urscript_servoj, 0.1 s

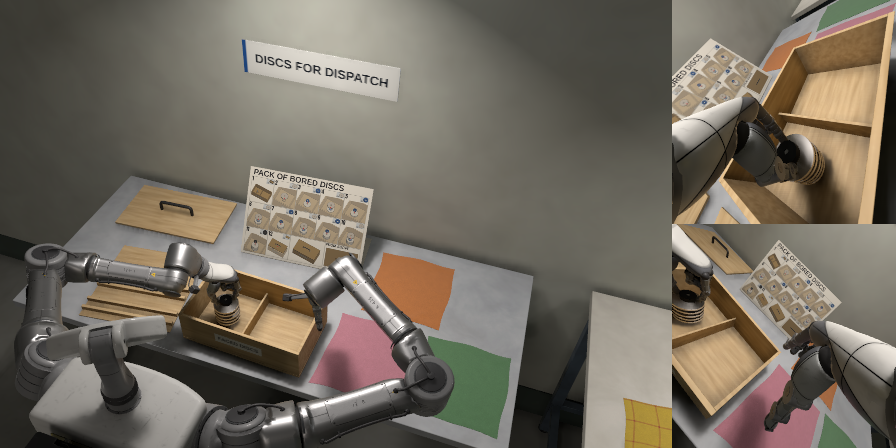R joints 68 74 -52 115 -107 70 -138, 576 -211 232, 0 0 -100, 95 30 0, 104, tips 9 -10 133, 25 112 135, 6 113 135, -11 113 131. L joints 64 56 -72 120 54 -55 41, 614 95 106, -1 2 -100, -72 69 2, 21, tips 14 -23 133, 17 -72 136, 7 -48 71, -11 -45 63. Torso joints 689. Base. Camera -433 -581 1539, 70 23 -68, 33 -95 2
servoj([1.1814, 1.2857, -0.9036, 2.0050, -1.8717, 1.2148, -2.4152]) # right
rq_move(0) # right
set_thumb([0.009, -0.010, 0.133]) # right
set_index([0.025, 0.112, 0.135]) # right
set_middle([0.006, 0.113, 0.135]) # right
set_ring([-0.011, 0.113, 0.131]) # right
servoj([1.1216, 0.9721, -1.2548, 2.0941, 0.9383, -0.9675, 0.7235]) # left
rq_move(203) # left
set_thumb([0.014, -0.023, 0.133]) # left
set_index([0.017, -0.072, 0.136]) # left
set_middle([0.007, -0.048, 0.071]) # left
set_ring([-0.011, -0.045, 0.063]) # left
set_torso([0.689])
set_base([0.000, 0.000, 0.0000])

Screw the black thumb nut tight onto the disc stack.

servoj([1.1226, 0.9720, -1.2548, 2.0928, 0.9408, -0.9679, 0.7218]) # left
rq_move(240) # left
set_thumb([0.013, -0.024, 0.133]) # left
set_index([0.018, -0.062, 0.133]) # left
set_middle([0.007, -0.048, 0.068]) # left
set_ring([-0.011, -0.045, 0.061]) # left
set_base([0.000, 0.000, 0.0005])
